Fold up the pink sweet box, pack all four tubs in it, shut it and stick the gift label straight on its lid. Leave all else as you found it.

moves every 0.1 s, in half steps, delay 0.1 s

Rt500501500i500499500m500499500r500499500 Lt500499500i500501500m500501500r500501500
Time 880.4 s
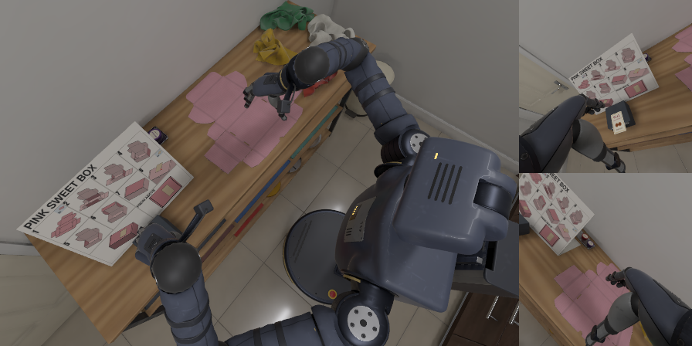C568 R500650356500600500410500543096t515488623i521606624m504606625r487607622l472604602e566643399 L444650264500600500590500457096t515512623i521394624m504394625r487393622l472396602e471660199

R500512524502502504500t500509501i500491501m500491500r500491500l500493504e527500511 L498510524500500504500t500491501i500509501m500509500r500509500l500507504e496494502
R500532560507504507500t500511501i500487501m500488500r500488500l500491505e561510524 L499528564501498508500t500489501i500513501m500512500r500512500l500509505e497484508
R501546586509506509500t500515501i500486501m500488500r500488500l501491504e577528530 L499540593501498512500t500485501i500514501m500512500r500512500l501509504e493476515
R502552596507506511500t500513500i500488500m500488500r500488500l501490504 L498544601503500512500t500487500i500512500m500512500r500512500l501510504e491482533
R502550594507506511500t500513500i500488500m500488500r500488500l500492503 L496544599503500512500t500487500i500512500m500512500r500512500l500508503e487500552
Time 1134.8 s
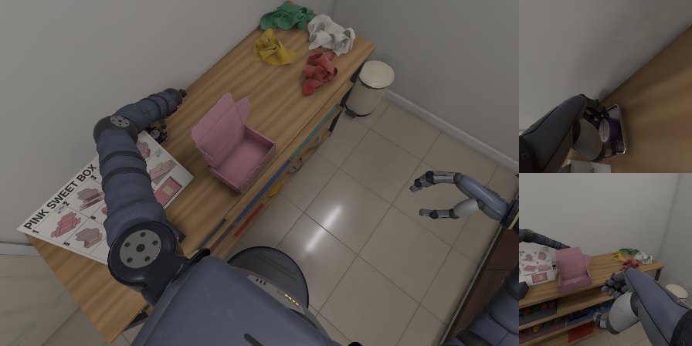C568 R589640285432573498479483596040t515519624i521574625m504575626r488575622l473577610e613662206 L385717379481589459594504467047t516483624i522423625m504421625r488427622l473425609e409628324

L500426500e471454489
L500430498
L500456498
L500484500
hold
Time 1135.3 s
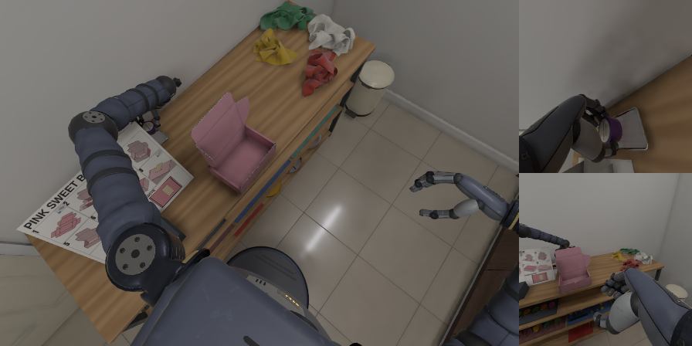C568 R589640285432573498478483596040t515519624i521574625m504575626r488575622l473577610e613661206 L385702378481589459594505467047t516484624i521423625m504421626r488428622l473426609e402619321

hold
L520464514502508500500
L541426528504516498500
L552406535504520498500
L550408535504520498500
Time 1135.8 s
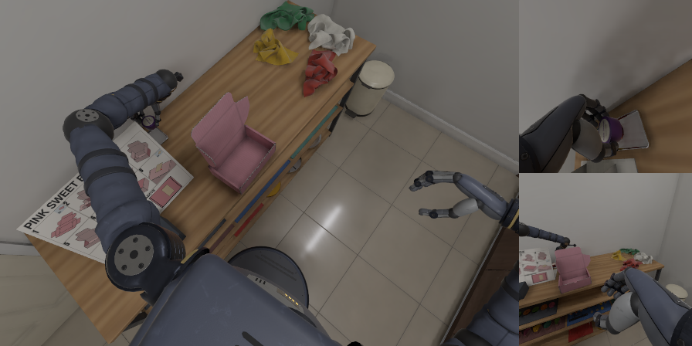C568 R589640286432573498478483596040t515519624i521574625m504575626r488575622l473577610e613661206 L389694382480590461592504462047t515484624i521423625m504421626r488428622l473426609e401616321

L550410535506520497500
L550412535506520497500e506464503
L554414533504520498500
L561414528504520498500
L567418521504520498500
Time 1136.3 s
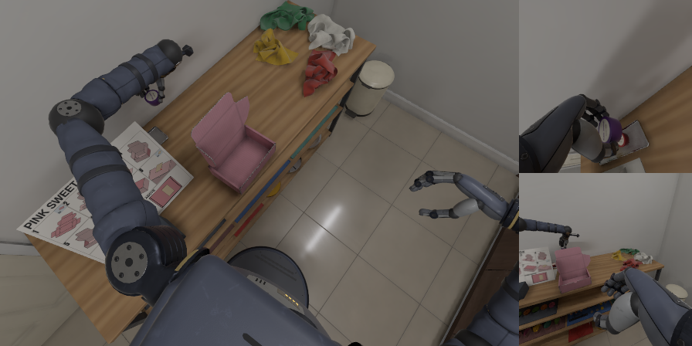C568 R589640285432573498478483596040t515519624i521574625m504575626r488575622l473577610e613661206 L402670392475592470584504445047t515484624i521423625m504421626r488428622l473426609e402607321

L572420519504522498500
L578426512502522498500
L581430508502520500500
L585432503502520500500e531468513
L588436499502522498500e531466511
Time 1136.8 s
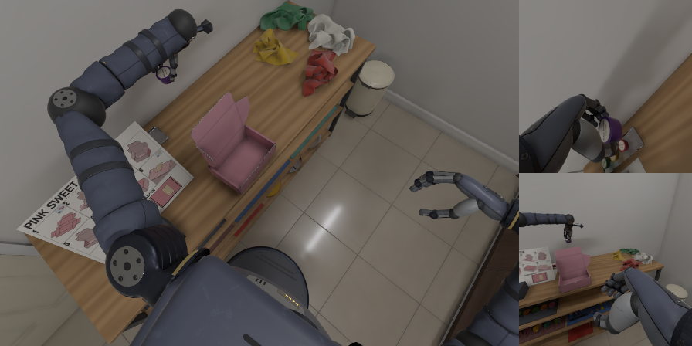C568 R589640285432573498478483596040t515519624i521574625m504575626r488575622l473577610e613661206 L422649396472593478572505430047t515484624i521423625m504421626r488428622l473426609e407601323

L592442491500522498500e529470507
L593448483500524498500e529474509
L594458472500524498500e525476506
L595466462502524500500
L593478450500524500500
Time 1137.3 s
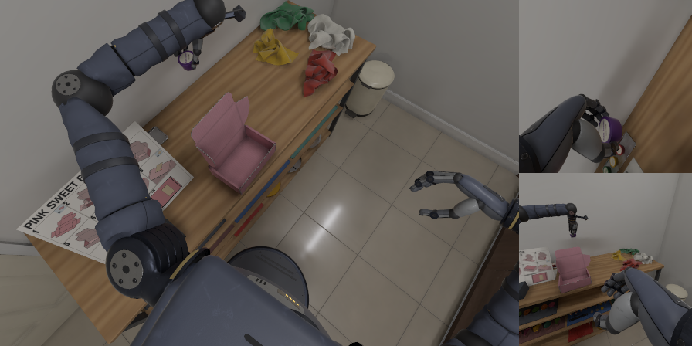C568 R589640285432573498478483596040t515519624i521574625m504575626r488575622l473577610e613661206 L446635393469594485555505417047t515484624i521423625m504421626r488428622l473426609e414593326

L591486444500524500500
L590492441500524498500e525484506
L590496439498524498500e529480505
L588498437498526500500e536468502
L586504433500528502500e538460498
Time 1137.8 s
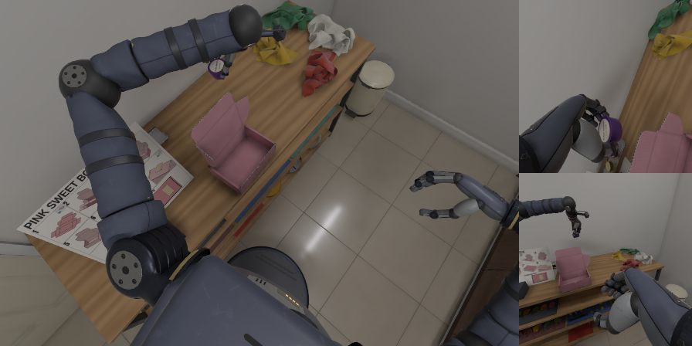C568 R589640285432573498478483596040t515519624i521574625m504575626r488575622l473577610e613661206 L471631379467594493535505406047t515484624i521423625m504421626r488428622l473426609e421589327

L573520428500530502500e530466497
L557540424498530502500e520486500
L529564429496530504500e502508504
L505580435499528506500
L486588443499526506500
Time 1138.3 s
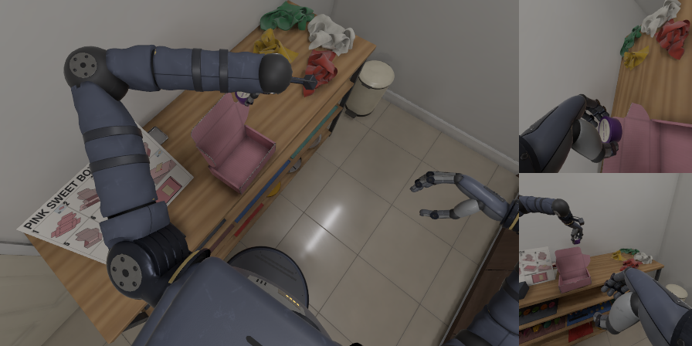C568 R590640285432573498479483596040t515519624i521574625m504575626r488575622l473577610e613662206 L488639360463593503508506400047t515484624i521423625m504421626r488428622l473426609e428583327

L477592448499524508500
L471594455499520506500
L468594459498516504500
L465596467498510504500
L463598474500508502500
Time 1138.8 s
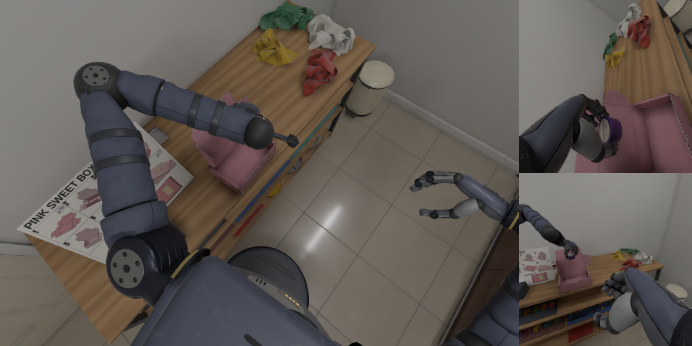C568 R589640285432573498478483596040t515519624i521574625m504575626r488575622l473577610e613661206 L482664347458590510487505401047t515484624i521423625m504421626r488428622l473426609e423594329

L462598480
L462598482
L460598484e482568498
Re500500500 L462592484e479568494
L475558490e487540495
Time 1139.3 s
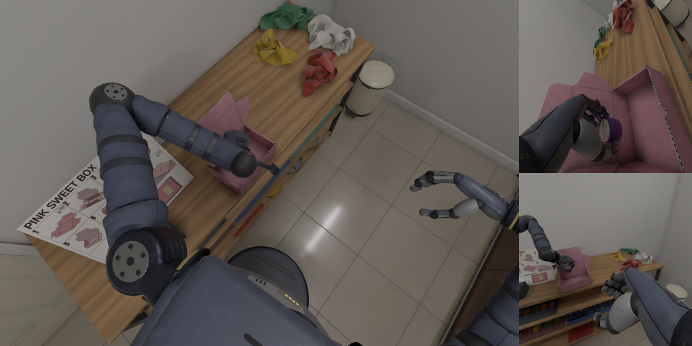C568 R589640285432573498479483596040t515519624i521574625m504575626r488575622l473577610e613661206 L472690342458590512484505402047t515484624i521423625m504421626r488428622l473426609e419610330

L492520497500500500500e498514498
hold
hold
hold
hold
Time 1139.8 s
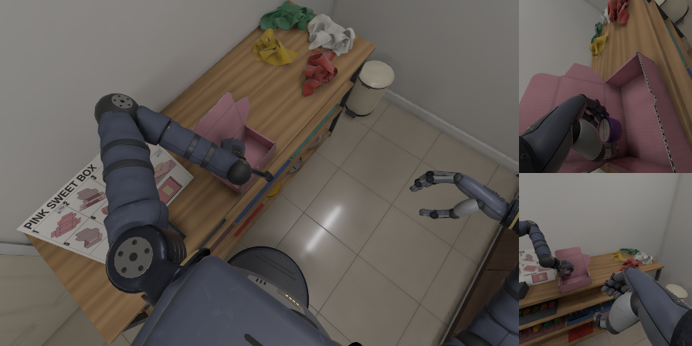C568 R589640285432573498478483596040t515519624i521574625m504575626r488575622l473577610e613661206 L469698341458590512484505401047t515484624i521423625m504421626r488428622l473426609e418615330

L493530493e496530496
L487562487e495552494
L489576489e508554497
L496568496e508552495
L500558500e508544495
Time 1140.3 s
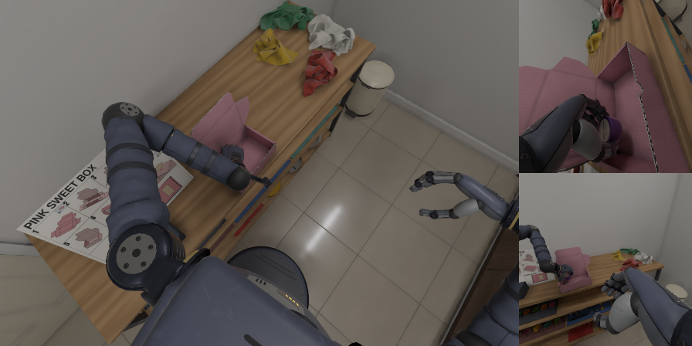C568 R589640285432573498479483596040t515519624i521574625m504575626r488575622l473577610e613661206 L467708339457590512484505401047t515484624i521423625m504421626r488428622l473426609e418623329

L500546500
L500524500
L500508500
hold
hold
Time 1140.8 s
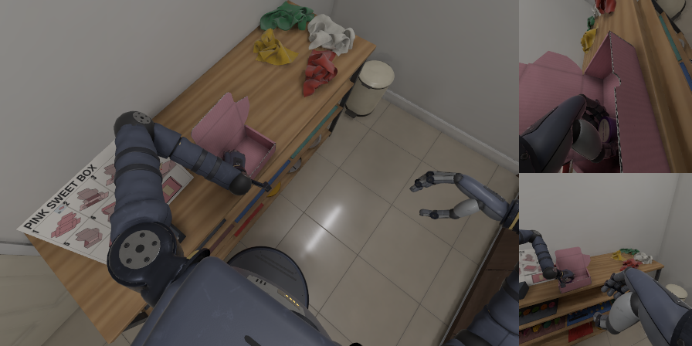C568 R589640285432573498479483596040t515519624i521574625m504575626r488575622l473577610e613661206 L467718339458590512484506401047t515484624i521423625m504421625r488428622l473426609e419630329

L500500502
hold
hold
hold
L500500500
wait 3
Li500507499m500505499
Lt501494500i500504500m500502500
L498502498t500501500i500499500m500499500
Lt500502500i500498500m500498500r500498500l500498500
Lt500503500i500497500m500497500r500496500l500496500
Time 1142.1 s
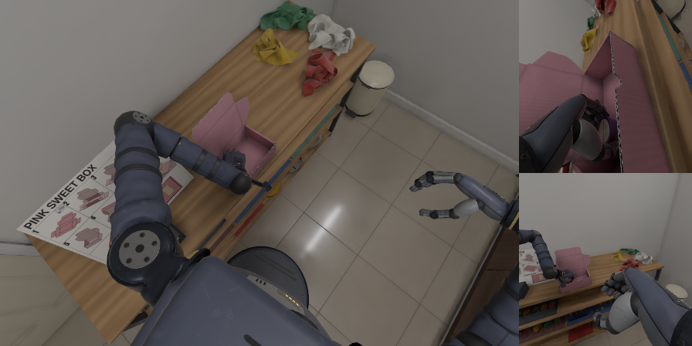C568 R589640285432573498479483596040t515519624i521574625m504575626r488575622l473577610e613661206 L467718339458590512484505401048t515485624i521423625m504421626r488428622l473426609e419630329

L500502498t500504500i500496500m500496500r500495500l500495500
Lt500507500i500493500m500494500r500488500l500488500
Lt500505500m500496500r500489500
hold
hold
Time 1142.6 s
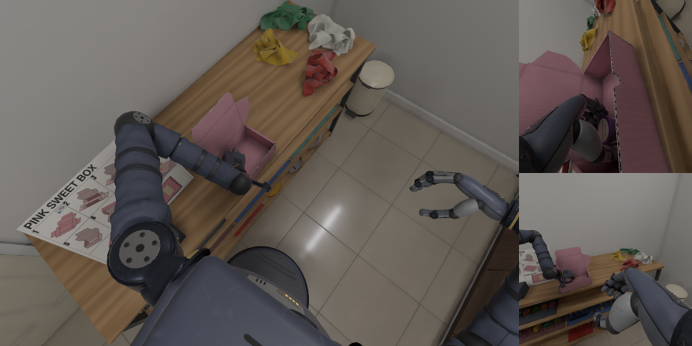C568 R589640285432573498479483596040t515519624i521574625m504575626r488575622l473577610e613661206 L467718339458590512484505401062t514491624i521415625m504414626r488417622l472414610e419630329

hold
hold
L500498500
L502470502
L504426504
L517402510e484452502
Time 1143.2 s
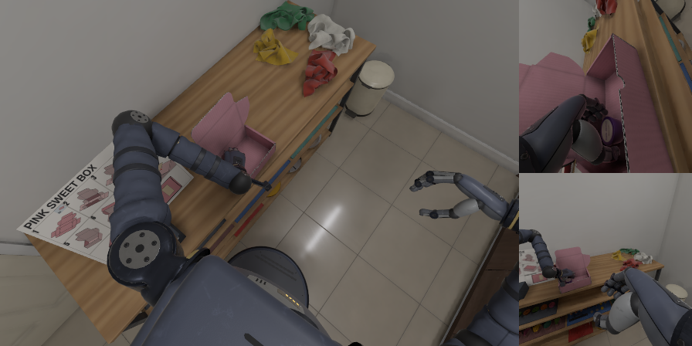C568 R589640286432573498479483596040t515519624i521574625m504575626r488575622l473577610e613661206 L467714339458590512484505401063t514492624i521414625m504414626r488414622l473412609e419629328

L532400519e503450508
L543402528502504496500
L545404532503510492500
L537410528507516485500
L527418523510522477500
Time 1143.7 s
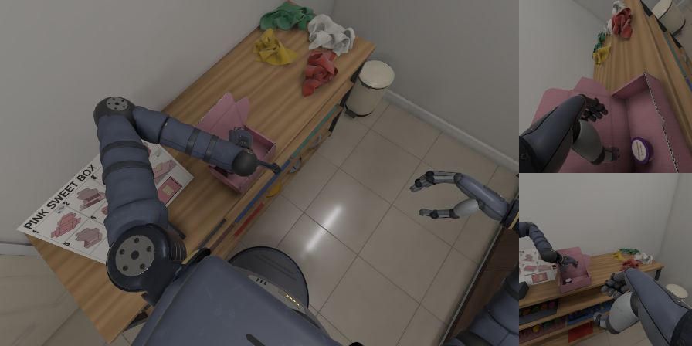C568 R590640285432573498479483596040t515519624i521574625m504575626r488575622l473577610e613661206 L477687346463591515479508403063t514492624i521414625m504414626r488414622l473412609e416617329

L516424520511524473500e436472464
L514428519511526473500e431478459
L514434521511526473500e433486455
L514436521509526473500
L510436523511526473500
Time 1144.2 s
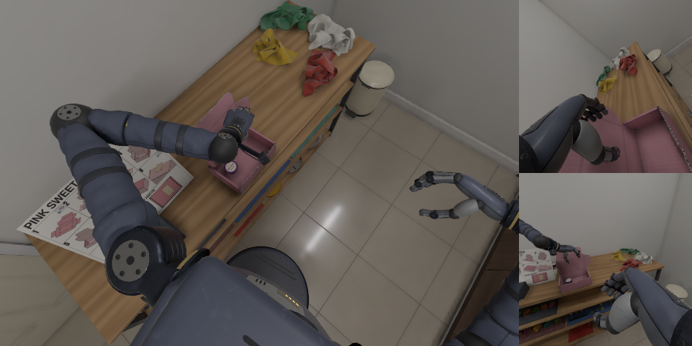C568 R589640285432573498478483596040t515519624i521574625m504575626r488575622l473577610e613661206 L483668352490595530461524411063t514492624i521414625m504414626r488414622l473412609e400610320

L506436523511526473500
L505438526511526473500
L505440528509526473500
L505442530509526473500
L503442532511526473500
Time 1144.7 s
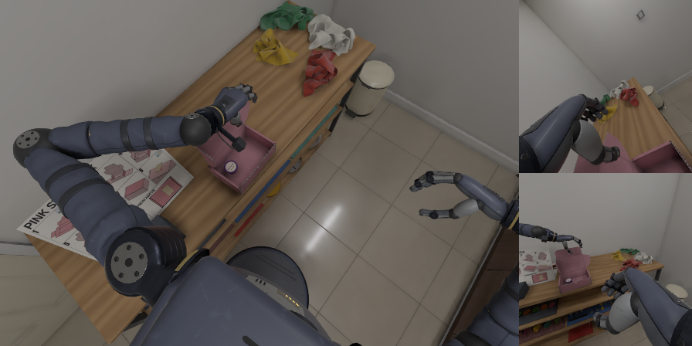C568 R589640285432573498478483596040t515519624i521574625m504575626r488575622l473577610e613661206 L486651359521590538450543425063t514492624i521414625m504414626r488414622l473412609e385611306

L501442532511526473500
L501442530511526473500
L502456522508520479500
L501478512503510490500
hold
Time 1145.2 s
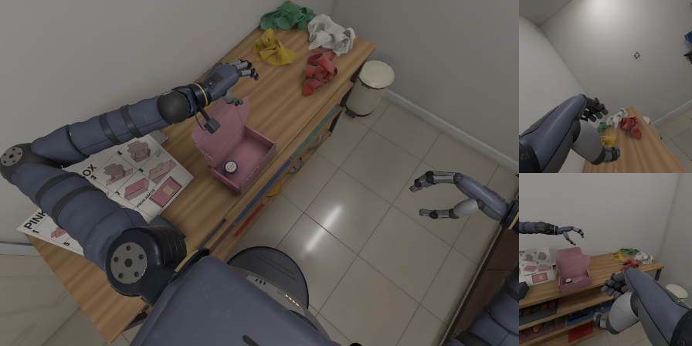C568 R589640285432573498478483596040t515519624i521574625m504575626r488575622l473577610e613661206 L487637366547580538446560441063t514492624i521414625m504414626r488414622l473412609e379613298

hold
hold
L498500502502498498500
L493494515504498496500
L483484534507496493500
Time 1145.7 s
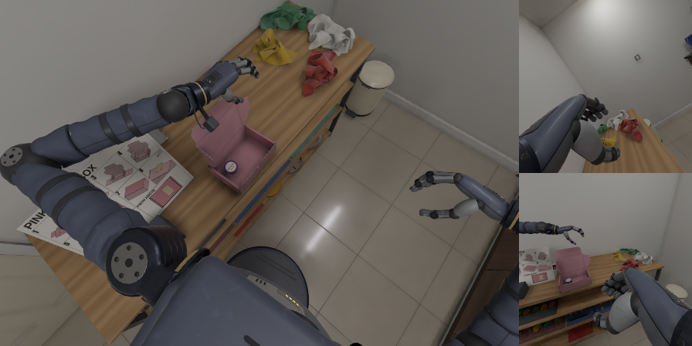C568 R589640285432573498478483596040t515519624i521574625m504575626r488575622l473577610e613661206 L488637367548579538447561441063t514492624i521414625m504414626r488414622l473412609e379613298

L471474555513496491500
L459468573519494488500
L444464584523496488500
L429466588523498492500
L414472585522500496500
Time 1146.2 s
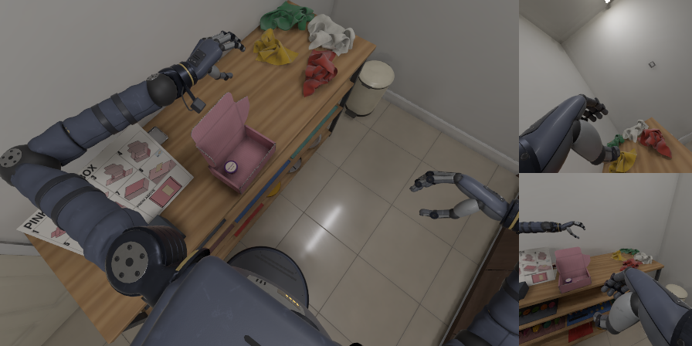C568 R589640285432573498479483596040t515519624i521574625m504575626r488575622l473577610e613661206 L477629385554567551455574450063t514492624i521414625m504414626r488414622l473412609e379613297

L401482576520502502500
L390498567515504511500
L383518554504504520500
L378534543496504524500
L372546529489502527500
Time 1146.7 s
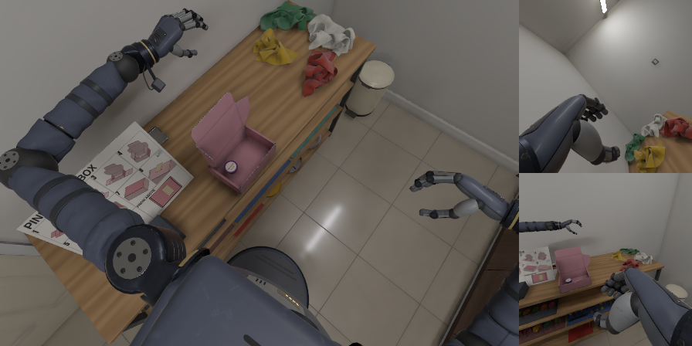C568 R589640285432573498479483596040t515519624i521574625m504575626r488575622l473577610e613661206 L449628403550565557447575460063t514492624i521414625m504414626r488414622l473412609e378613296

L373552517481500528500
L378552506477496529500
L391548497476494525500e498498496
L409540493478494520500e498498496
L433528491483494514500e498498498
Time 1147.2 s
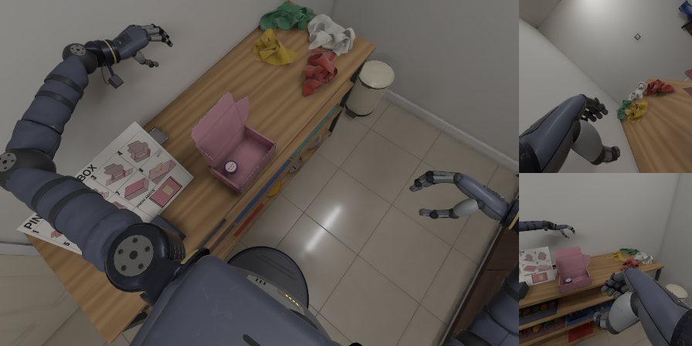C568 R589640285432573498479483596040t515519624i521574625m504575626r488575622l473577610e613661206 L416642405531584544433552448063t514492624i521414625m504414626r488414622l473412609e378612295

L461514494489496509500e498500498
L484506498e498500498
Le500500500
Le500500498
Le498498498
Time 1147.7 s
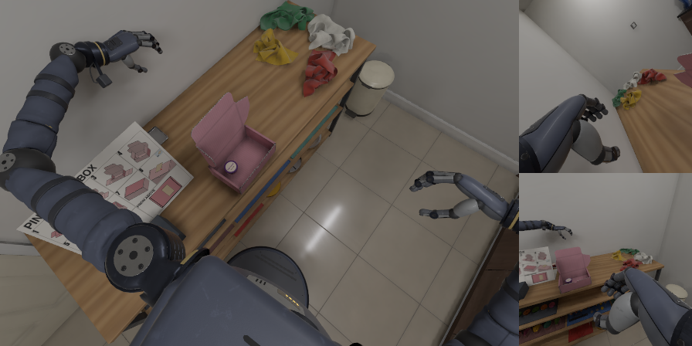C568 R589640285432573498479483596040t515519624i521574625m504575626r488575622l473577610e613661206 L409646404526589539431545443063t514492624i521414625m504414626r488414622l473412609e377612295

hold
hold
L477510474497504510500t501502500i500498500m500498500r500497500l500497499
L455522448494510523500t501506500i500495500m500494500r500494500l500495498
L443528437493514527500i500495500
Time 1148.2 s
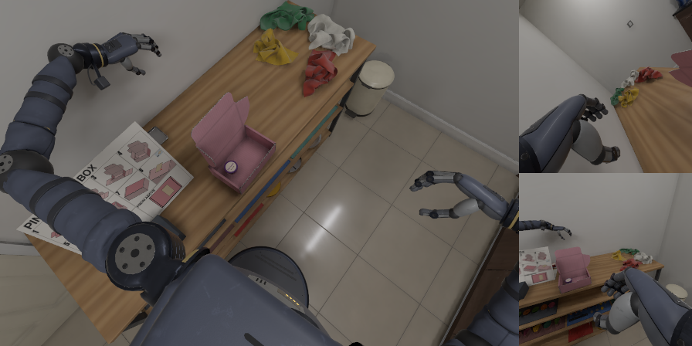C568 R590640286432573498479483596040t515519624i521574625m504575626r488575622l473577610e613661206 L405647400521590537428540443065t515493624i521413625m504413626r488412622l473411609e377612294

L443530437491514527500t500504500l500498499
L444532439491514529500l500499500
L448536443491516529500l500499500
L450542447491518527500
L453550451490518523500
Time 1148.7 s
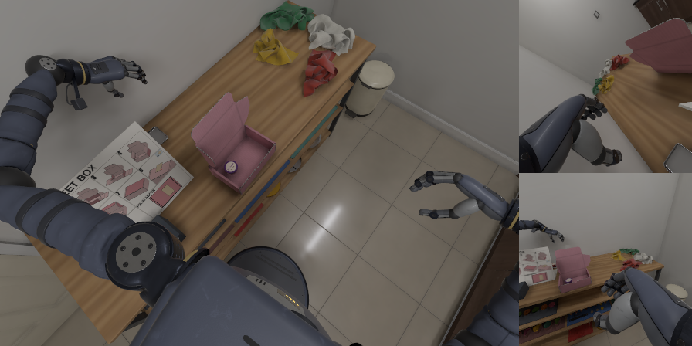C568 R589640285432573498478483596040t515519624i521574625m504575626r488575622l473577610e613661206 L390656384502596529413516452074t515498624i521409625m504408626r488408622l473407608e372610284

L455560456490514519500e495502486
L462570464489510513500e497508494
L471578469491506509500
L473582473491504507500
L473582475490504505500
